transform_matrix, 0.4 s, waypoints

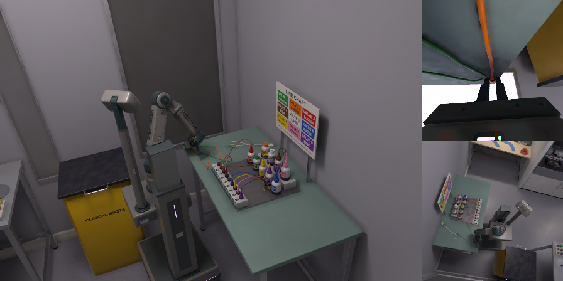R 293 -297 18, 71 10 -70, -13 99 0, 13. Base. Camera -1606 340 1295, 78 -33 -53, -44 -89 -9
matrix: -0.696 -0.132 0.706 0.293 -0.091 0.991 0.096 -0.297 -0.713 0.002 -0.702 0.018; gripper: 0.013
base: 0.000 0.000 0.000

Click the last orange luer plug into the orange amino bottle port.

matrix: -0.737 -0.181 0.651 0.279 -0.171 0.982 0.080 -0.306 -0.653 -0.052 -0.755 0.036; gripper: 0.000
